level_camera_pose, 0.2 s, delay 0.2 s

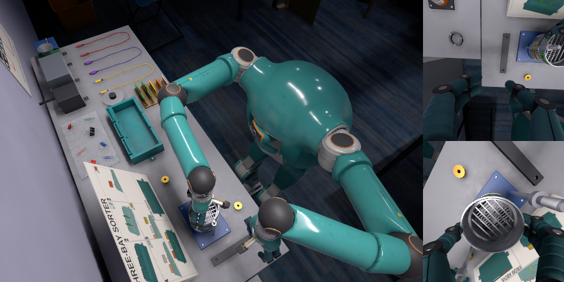R -24 890 296, 0 100 0, -29 0 -96, 94, tips 0 -58 146, 12 53 147, -12 53 147. L 132 788 171, 0 100 0, -51 0 86, 40, tips 0 29 146, 12 -28 147, -12 -28 147. Base. Camera 1007, 0 84 54, 100 0 0
R494722324500600500471500404094t500500500i500500500m500500500 L533697293500600500449500586040t500500500i500500500m500500500 B500500500

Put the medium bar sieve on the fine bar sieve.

R494726324500600500471500404079t500515501i500488500m500488500
